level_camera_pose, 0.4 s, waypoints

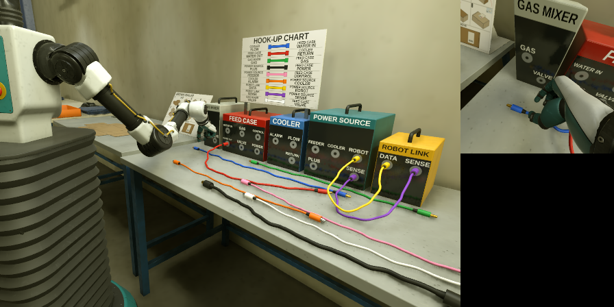R -137 309 1332, -31 90 30, 70 0 72, 12, tips 15 28 124, 15 66 125, 6 43 74, -10 41 66, -21 39 59. Base. Camera 377, 1 28 96, 100 -3 0
R466577583469590530570500572012t500500500i500500500m500500500r500500500l500500500 B500500500

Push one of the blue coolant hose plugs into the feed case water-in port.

R461583587460583539569500572012m500500499l499500500
